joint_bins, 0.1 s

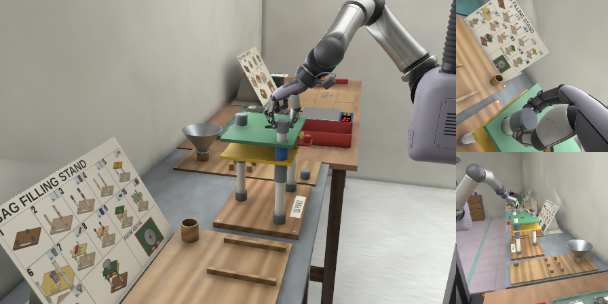R joints 139 13 67 111 -88 -60 86, 434 103 292, 3 0 -100, 98 20 3, 27, tips 13 18 104, 20 57 106, 5 57 105, -8 36 46. Torso joints 765. Base. Camera 248 1103 617, 29 -88 -37, -95 -31 -1

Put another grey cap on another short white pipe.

128 127 127 128 127 129 129 37 128 128 128 128 128 128 128 128 128 128 128 128 128 128 128 128
